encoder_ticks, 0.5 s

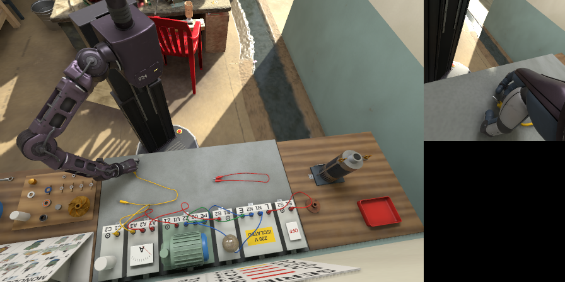R joints 55 71 -124 95 -34 26 62, 213 -282 0, -14 1 -99, 8 100 0, 21, tips 14 16 90, 14 62 91, 5 37 62, -8 33 55, -18 33 49. Torso joints 788. Base. Camera 738 -250 1026, -32 33 -89, 67 74 3
2668,2856,636,3133,1662,2338,2755,21,14,16,90,14,62,91,5,37,62,-8,33,55,-18,33,49,788,0,0,2048

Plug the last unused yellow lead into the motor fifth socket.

2739,2862,601,3143,1622,2386,2836,21,14,16,90,14,63,92,5,37,63,-8,33,55,-17,33,50,788,0,0,2048
